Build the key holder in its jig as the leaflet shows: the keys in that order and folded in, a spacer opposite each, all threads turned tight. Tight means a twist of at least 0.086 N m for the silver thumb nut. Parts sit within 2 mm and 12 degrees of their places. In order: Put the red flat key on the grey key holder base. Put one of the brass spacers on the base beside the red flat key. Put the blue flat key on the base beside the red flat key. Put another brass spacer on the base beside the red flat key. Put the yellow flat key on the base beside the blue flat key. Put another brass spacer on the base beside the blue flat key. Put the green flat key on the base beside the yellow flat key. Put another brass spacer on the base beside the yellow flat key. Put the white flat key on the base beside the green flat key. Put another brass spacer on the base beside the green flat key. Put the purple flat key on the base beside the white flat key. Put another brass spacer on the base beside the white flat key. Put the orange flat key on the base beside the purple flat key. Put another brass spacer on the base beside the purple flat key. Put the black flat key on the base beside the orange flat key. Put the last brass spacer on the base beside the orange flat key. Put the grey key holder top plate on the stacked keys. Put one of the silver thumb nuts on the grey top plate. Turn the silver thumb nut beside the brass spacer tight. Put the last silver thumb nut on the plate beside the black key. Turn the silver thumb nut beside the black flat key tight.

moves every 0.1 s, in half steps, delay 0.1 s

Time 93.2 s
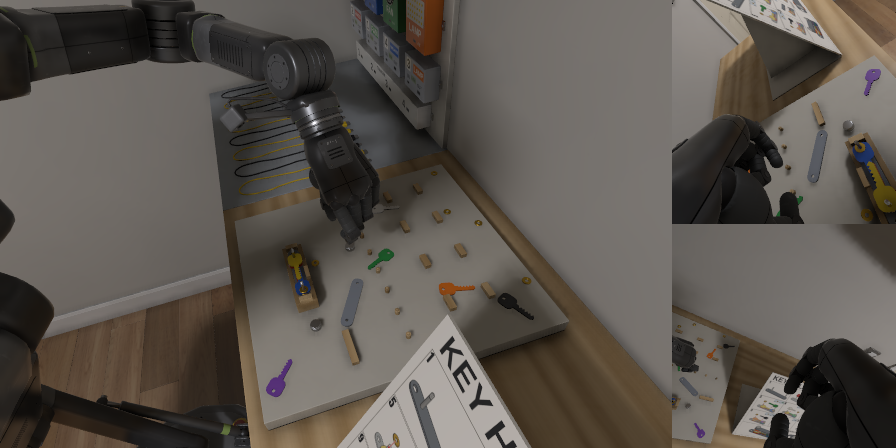C545 R457493312500600499600500500011t518529606i517565608m506544574r490540566l479539560e443472239 L491603351500600500458500591015t517474607i517432608m506457574r490459566l479461560e425552425

L536532512501488498500
L563564526500480500500
L580586532500474500500
L572582529502478501500
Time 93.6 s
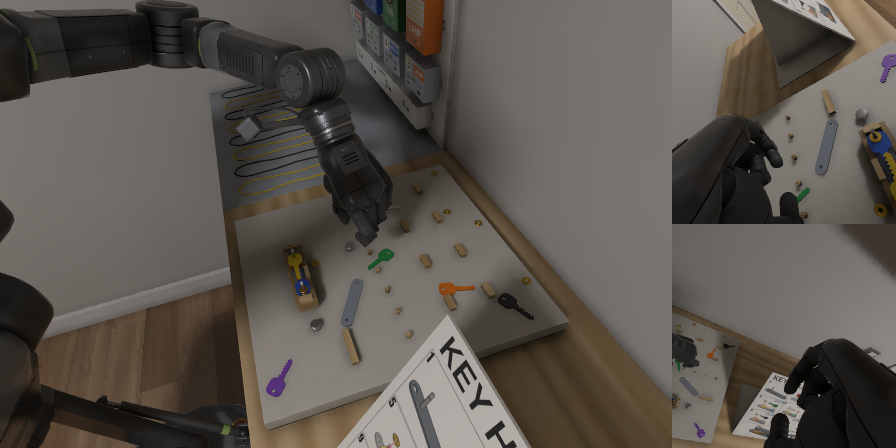C545 R457492312500600499600500500011t518529606i517565608m506544574r490540566l479539560e443472239 L498609354500600500451500587015t517474607i517432608m506457574r490459566l479461560e427555423

L548558519503484499500
L523526508501492498500
hold
hold
